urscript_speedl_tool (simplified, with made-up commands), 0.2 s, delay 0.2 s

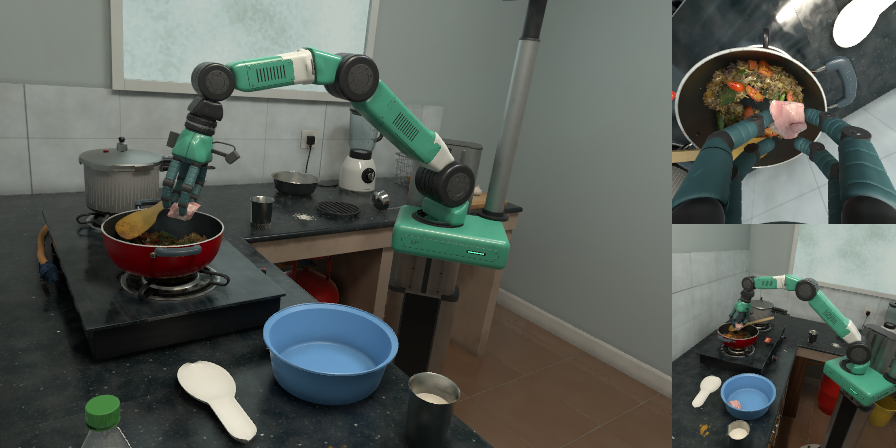R -284 321 1015, -21 97 -13, -1 -13 -99, 31, tips 18 -17 148, 18 30 149, -18 20 146, -18 -20 146. Camera 590, 3 31 95, 99 -11 0

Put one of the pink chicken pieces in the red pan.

speedl(in_tool([0.004, -0.030, 0.197, 0.10, 0.13, 0.16]), a=5)
rq_move(223)
set_thumb([0.000, 0.000, 0.000])
set_index([0.000, 0.000, 0.000])
set_middle([0.000, 0.000, 0.000])
set_ring([0.000, 0.000, 0.000])
